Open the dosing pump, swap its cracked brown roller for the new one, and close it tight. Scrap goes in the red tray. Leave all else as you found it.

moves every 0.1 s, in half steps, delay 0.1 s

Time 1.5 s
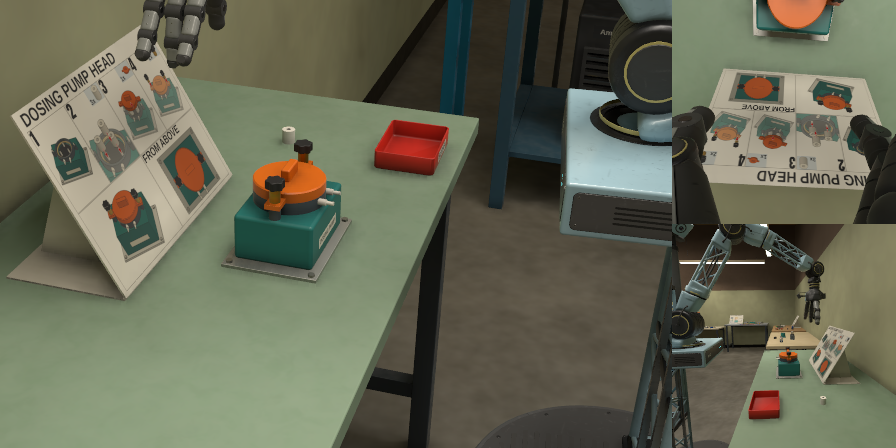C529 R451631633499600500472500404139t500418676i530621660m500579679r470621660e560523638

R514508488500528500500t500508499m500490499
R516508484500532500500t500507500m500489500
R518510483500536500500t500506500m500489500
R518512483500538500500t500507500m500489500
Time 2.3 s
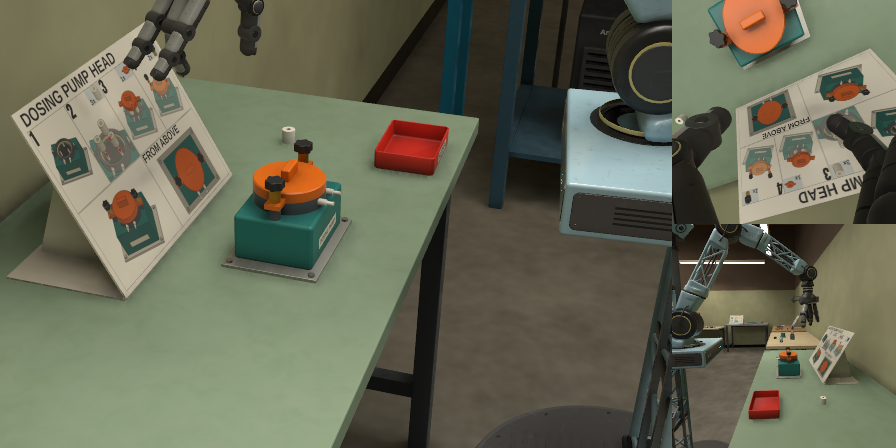C529 R459636626499600500425500433095t500435676i530621660m500553678r470621660e564520632

R521512480500542500500t500509500m500488500
R521514481498542499500t500509500m500488500
R521512481498542499500t500510500m500488500
R521512481500542500500t500509500m500489500
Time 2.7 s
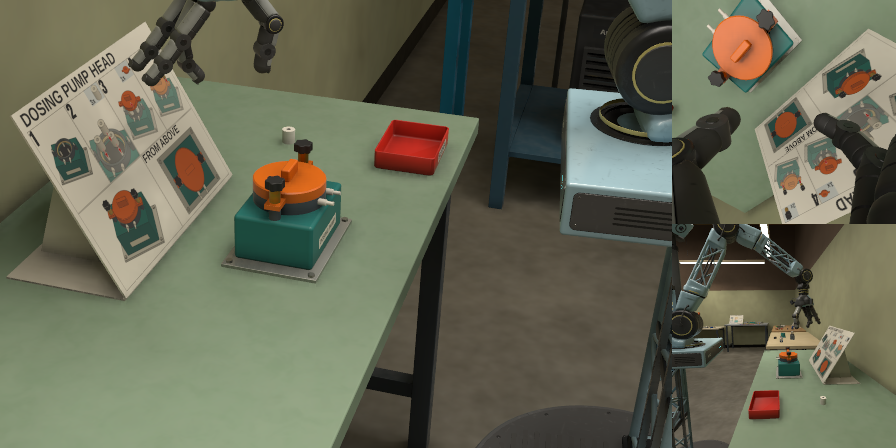C529 R463639622500600500408500461071t500444676i530621660m500539678r470621660e567519629

R522512478500542500500t500509500m500495500
R521514480501542498500t500510500m500496500
R521512480501542498500t500511500
R521514480500542500500t500512500
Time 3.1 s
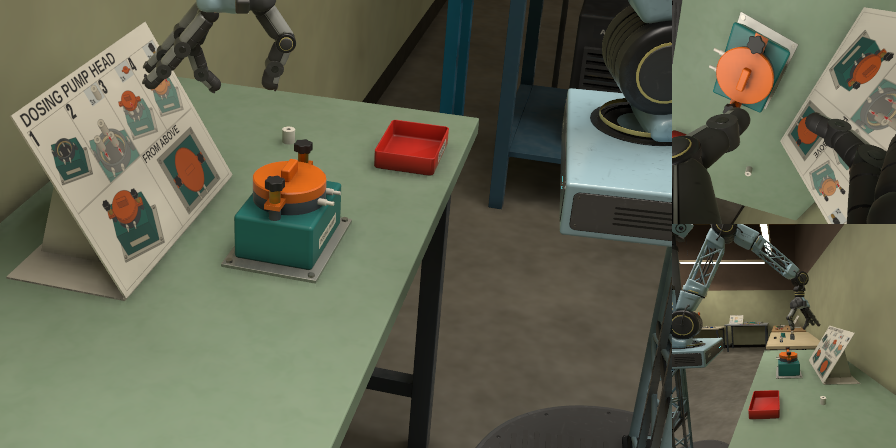C529 R468642617500600500400500493054t500455676i530621660m500532678r470621660e569518625

R521512481500542500500t500503500m500499500
R521512481500542500500t500507498i500502498m500487497r500502498
R521512481500544500500t500502500i500504496m500500501r500504496
R522512478500544500500t500505500i500504496m500502501r500504496
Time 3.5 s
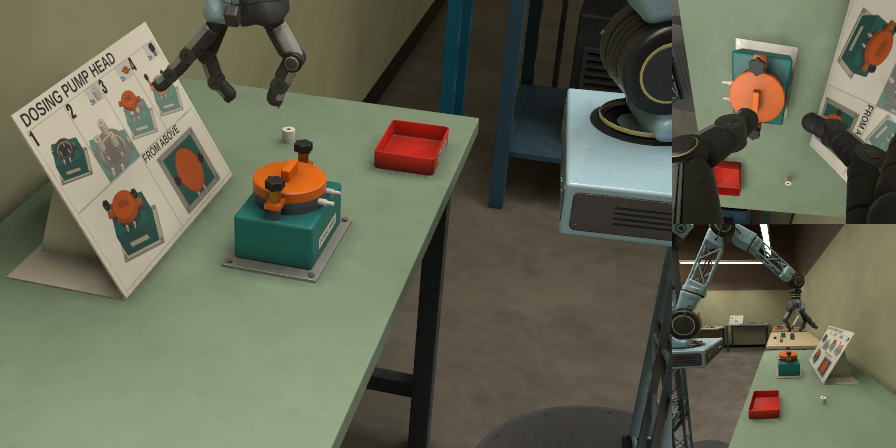C529 R473645613500600500404500526040t500463675i530620661m500525677r470620661e571517623

R521514480500542500500m500506501
R521514481500540500500t500503500i500503497m500503500r500503497
R518516483500538500500
R515516486500534500500i500503497r500503497
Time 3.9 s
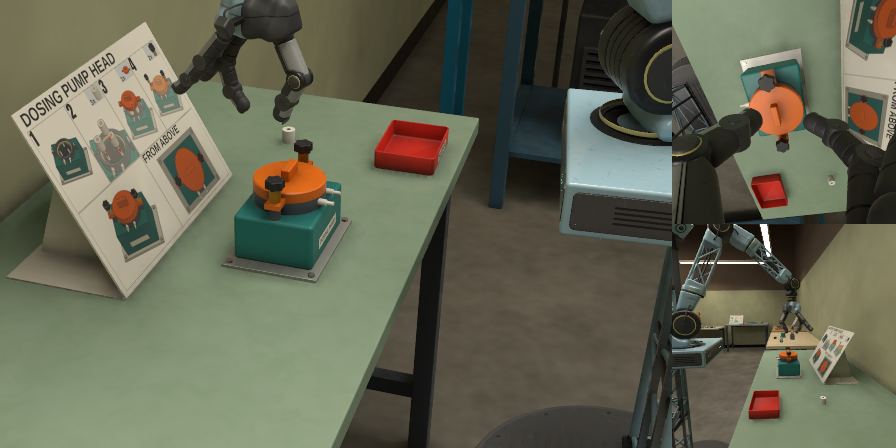C529 R477648608500600500417500555043t500465676i530619662m500531678r470619662e573516620

R514518488500532500500i500503497r500503497
R514520490500528500500i500503497r500503497
R512520489500524500500i500506494r500506494
R509520492500516500500
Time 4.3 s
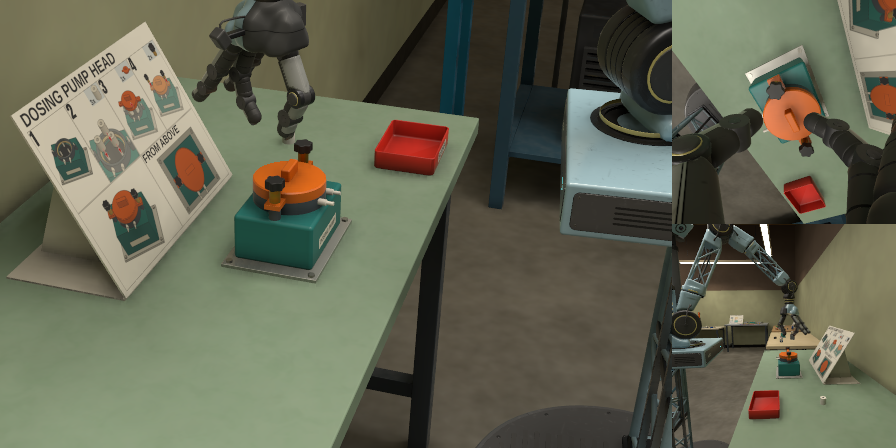C529 R480653606500600500431500572043t500466676i530618663m500531678r470618663e573517618

R504518495
R503518497
R503520499
R501514498
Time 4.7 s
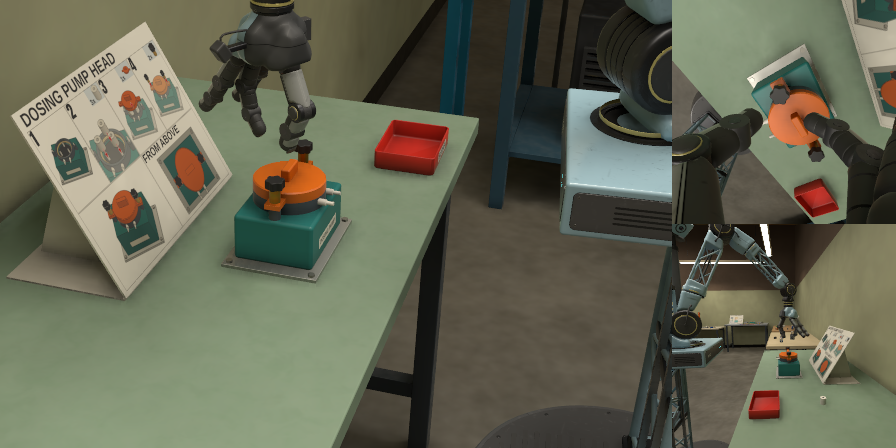C529 R481657605500600500433500574043t500466676i530619662m500531678r470619662e571517617

hold
R502500501
hold
Rm500499500
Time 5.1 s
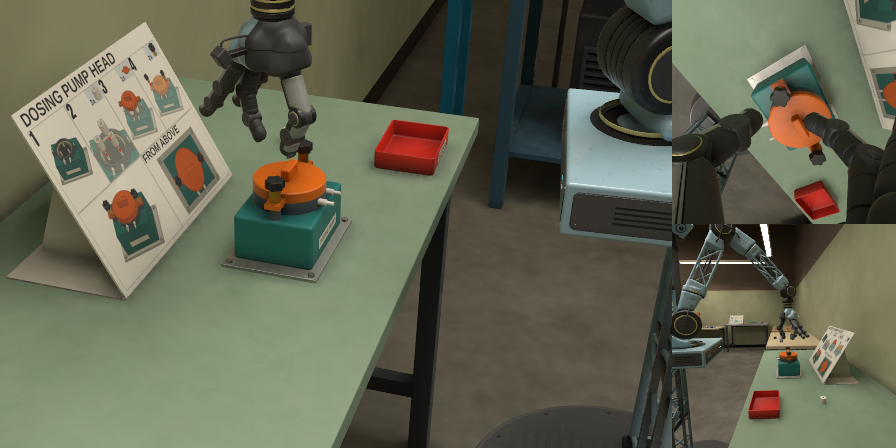C529 R481658605500600500433500574043t500466676i530619662m500531678r470619662e571517617

R501512498500512500500t500503500m500497500
R501532496500526500500t500505499i500505496m500492498r500505496
R502552494500536500500t500501500i500506495m500498500r500506495
R501566496500538500500t500502499m500497499
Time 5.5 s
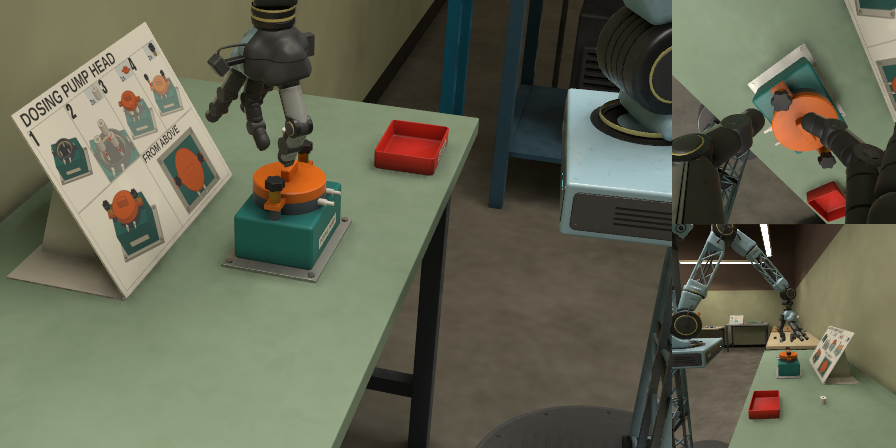C529 R481664604500600500446500584035t500468675i530621660m500526677r470621660e567519615

R503560499500528500500t500501501m500502501
R503544499500512500500t500499501
R502524501t500502501m500498501
Rt500505500m500495500
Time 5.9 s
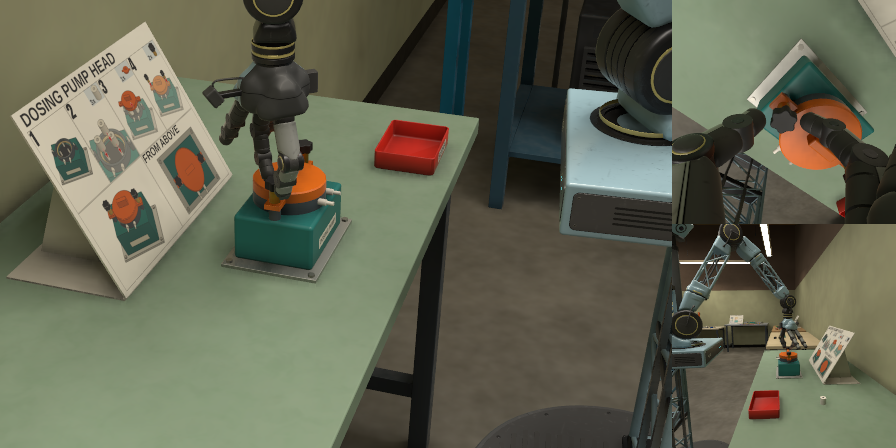C529 R481674604500600500457500591036t500468676i530625657m500527678r470625657e561523613

hold
Rt500506500m500495500
R500500500500476500500t500502500m500498500
R500500500500436500500t500507498i500498501m500489497r500498501
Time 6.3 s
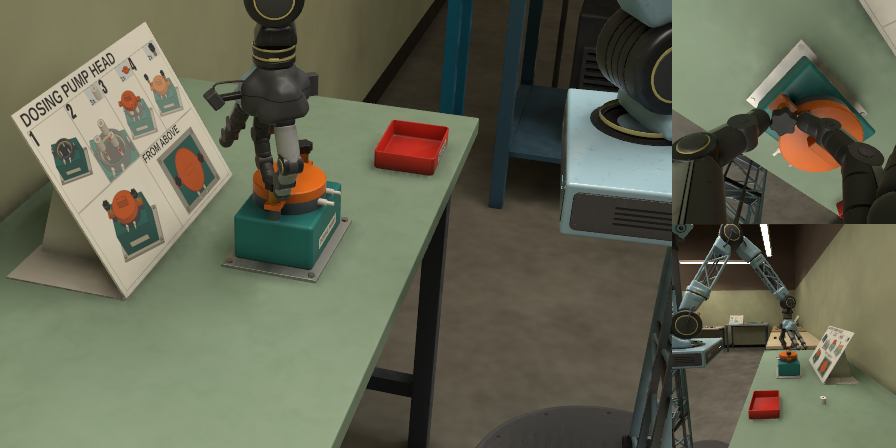C529 R481674604500600500451500587026t500474676i530625657m500523678r470625657e561523613

R500500500500412500500t500513495i500495505m500479492r500495505
R500500500498406499500t500515494i500493506m500477490r500493506
R500498500498406499500t500514495i500492506m500479492r500492506
R500498500498406499500t500512496i500492506m500481493r500492506
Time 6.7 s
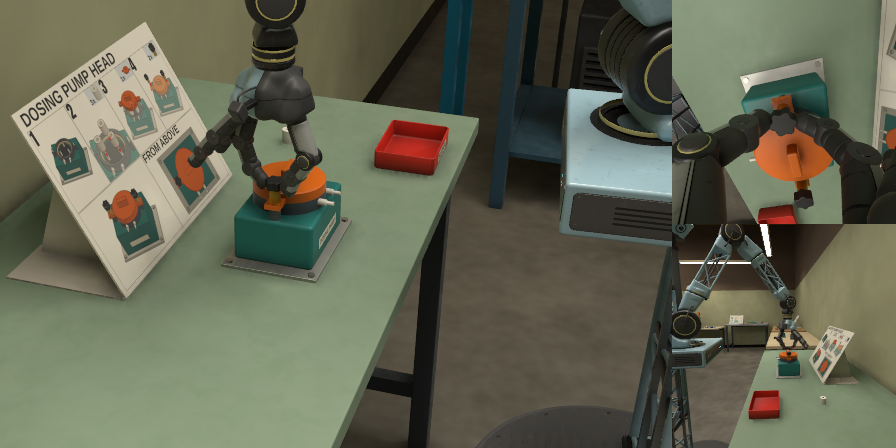C529 R481674604500600500406500535023t500475675i530618663m500521678r470618663e560523619

R500498500498406499500i500492506m500482493r500492506
R500498500500408500500i500492505r500492505
R502498501500408500500i500492505m500482494r500492505
R502498501498406499500t500511497i500492505m500483494r500492505
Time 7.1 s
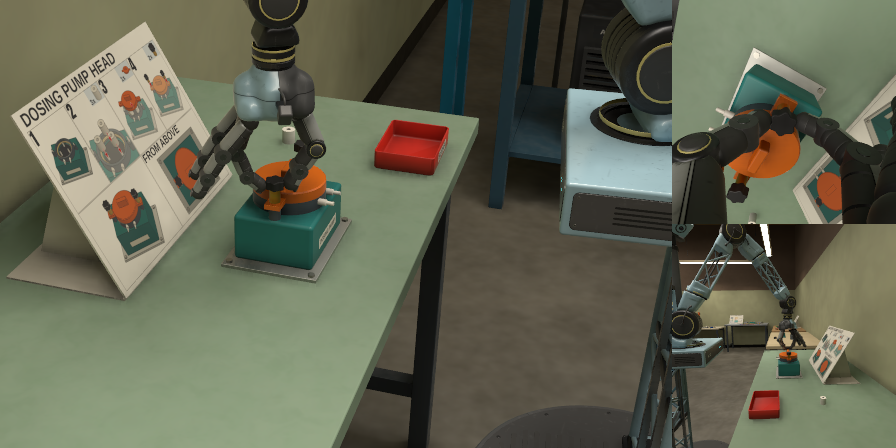C529 R481674604500600501406500465023t500475675i530607670m500521678r470607670e559523626

R501498503498406499500i500492505r500492505
R499500502498408499500
R500500500500408500500t500510497m500484494
R499500502500406500500t500509497m500485495
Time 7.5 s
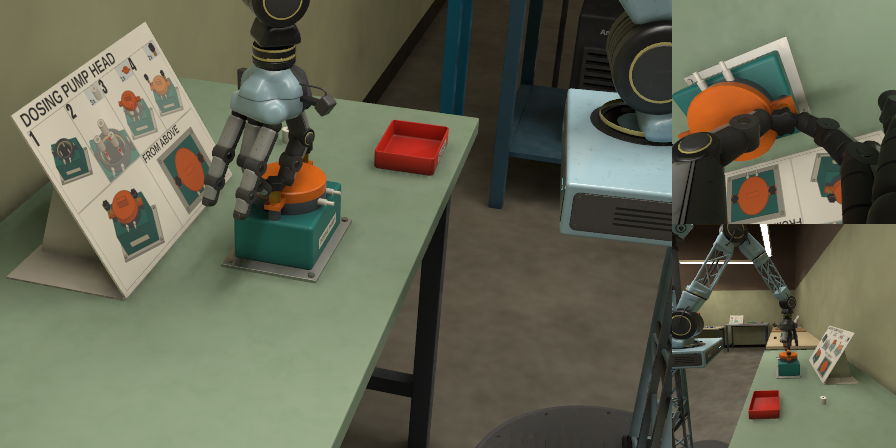C529 R481674604500600500453500412023t500475676i530600674m500521678r470600674e558524633

R499500502500406500500t500508497i500499500m500486495r500499500
R499500502498406499500m500487496
R499500502498408499500t500507498i500499500r500499500
R499500502500408500500i500497501r500497501
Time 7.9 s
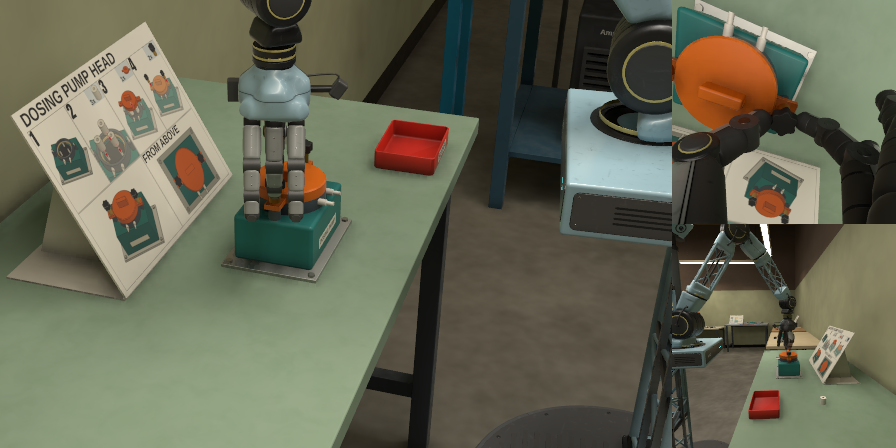C529 R481674604500600500523500403023t500475676i530599675m500522678r470599675e556525641

R499500502500406500500
R499500502500406500500i500497501m500487496r500497501
R499500502500406500500m500488496
R500500500500406500500t500506498
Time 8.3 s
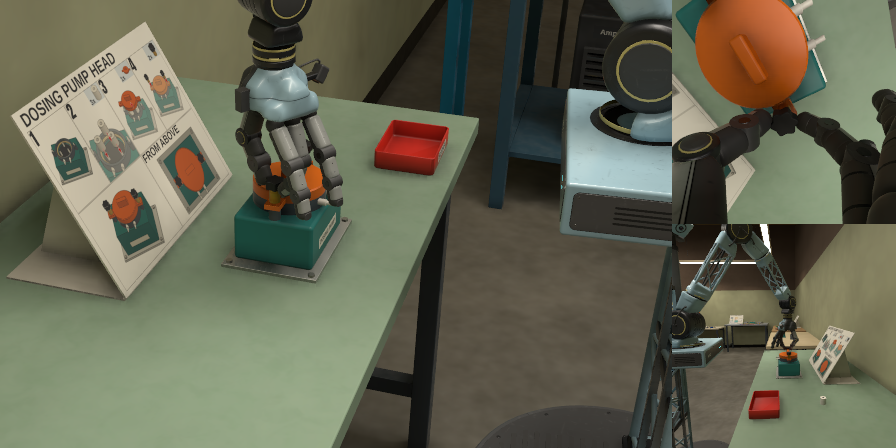C529 R481674604500600500582500442024t500475676i530595676m500522678r470595676e554528649

R499500502498406499500m500489496
R499500502498404499500t500505498
R500500500499402502500
R500500500499402502500
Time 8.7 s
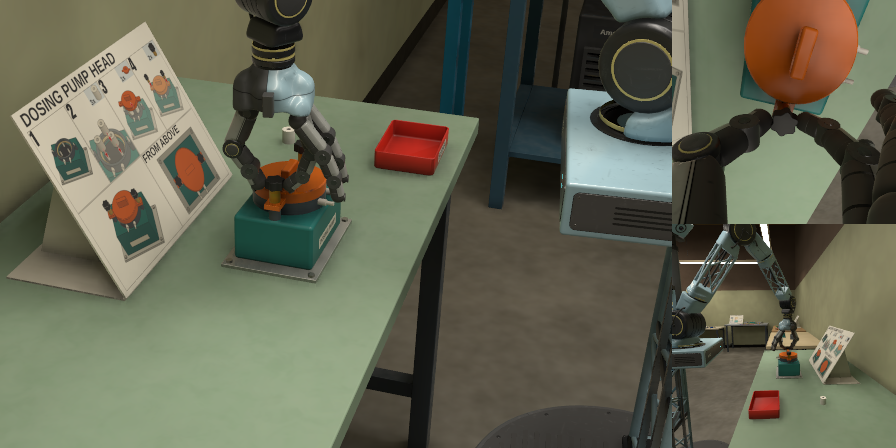C529 R481674604500600500599500512024t500475676i530595676m500522678r470595676e552532659

R500500500498422499500t500503499m500494498
R497500501498462499500t500501500m500499500
R498500499500490500500t500499500m500501500
R500500500
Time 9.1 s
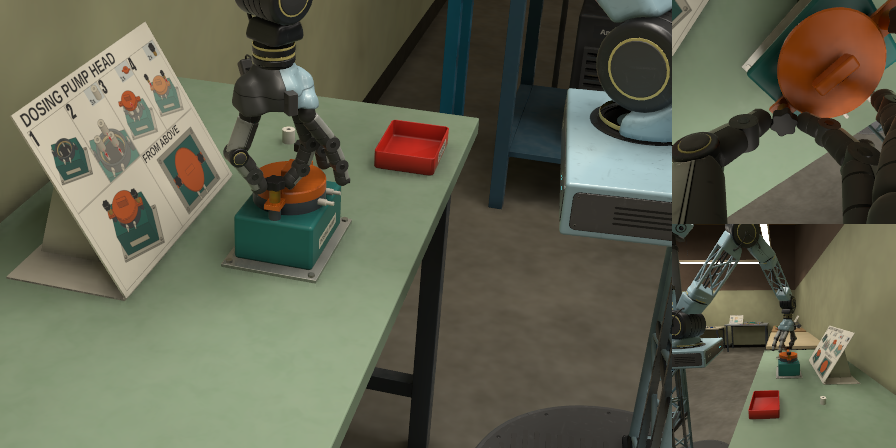C529 R481674604500600500588500547026t500474676i530595676m500524679r470595676e550535665

Rt500499500m500501500
Rt500499500m500501500
Rt500496500m500504500
Rt500495500i500514493m500505500r500514493
Rt500496500i500520489r500520489
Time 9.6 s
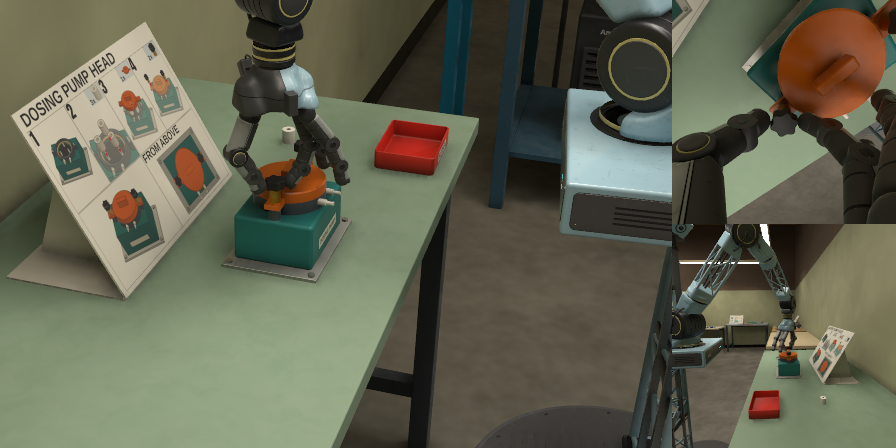C529 R481674604500600500588500547031t500472676i530595676m500526679r470595676e550535665

Ri500522486r500522486
R500500500500526500500i500515489r500515489
R500498500500564500500i500511491r500511491
R501498498500588500500
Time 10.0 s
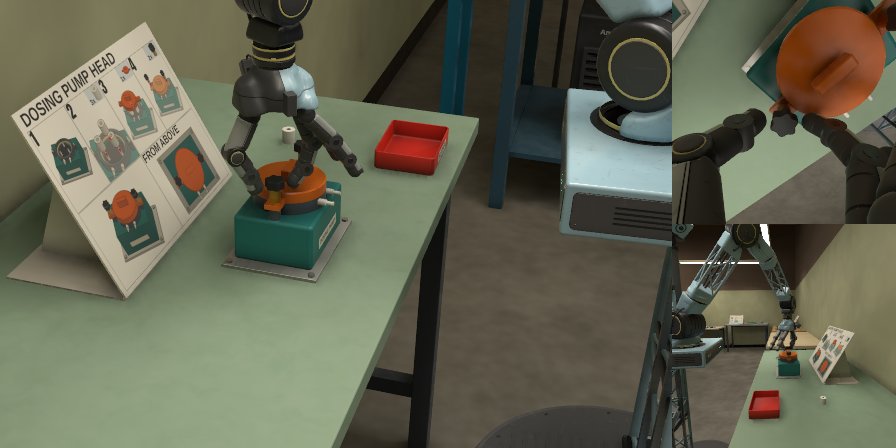C529 R481674604500600500594500533037t500469676i530619662m500529679r470619662e551533662

R500500500500596500500i500504497m500499500r500504497
R499500502500596500500i500502498r500502498
R500498500502594501500i500501499r500501499
R502498501503594499500
